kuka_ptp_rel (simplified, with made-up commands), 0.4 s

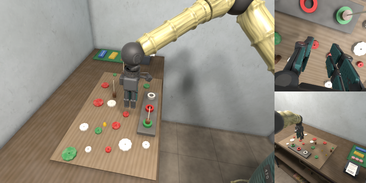R joints 132 26 47 101 -54 -66 36, 740 -85 130, 0 1 -100, -28 96 1, 40. Torso joints 543. Camera 519 374 607, 30 -71 -64, -90 -43 5

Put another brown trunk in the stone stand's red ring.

PTP_REL {A1 -3.07, A2 0.46, A3 0.42, A4 -12.38, A5 1.04, A6 -5.86, A7 -9.80}
SET_torso({t1 1.3})
